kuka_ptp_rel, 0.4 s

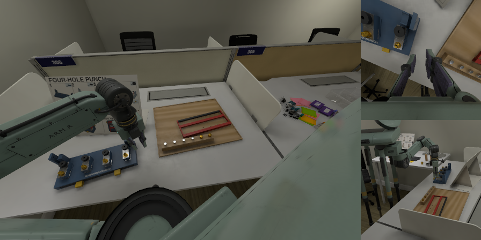R joints -66 105 72 137 -112 -91 100, 534 -33 108, 1 1 -100, 12 -99 -1, 23. Torso joints 565. Base. Head -32 48. Camera 223 -42 543, 57 -36 -74, -53 -85 0

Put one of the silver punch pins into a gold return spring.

PTP_REL {A1 15.23, A2 1.54, A3 2.57, A4 -0.77, A5 0.53, A6 2.33, A7 -16.86}
